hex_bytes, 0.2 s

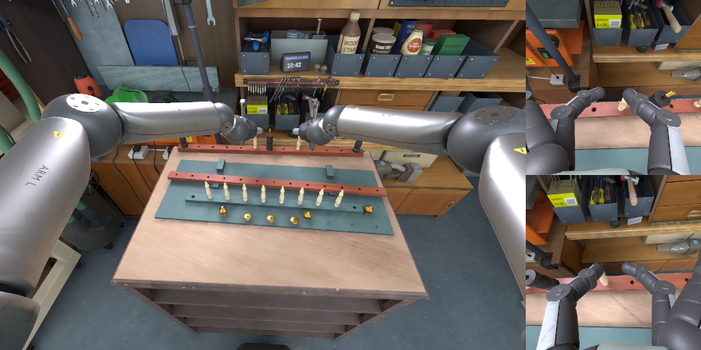R 168 528 701, 2 60 80, 100 -1 -2, 24, tips 0 -22 146, 23 103 129, 0 19 146, -23 103 129. L -53 529 712, 11 60 79, 99 1 -14, 24, tips 0 22 145, 23 -103 129, 0 -19 146, -23 -102 129. Base. Head 3 48. Camera 646, 0 74 67, 100 0 0

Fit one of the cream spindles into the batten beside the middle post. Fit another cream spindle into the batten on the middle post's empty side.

83A7F87D4800800800CAC8008008008008008008008008008008008008377FE7DB800800800C7D800800800800800800800800800800800800800800800800800
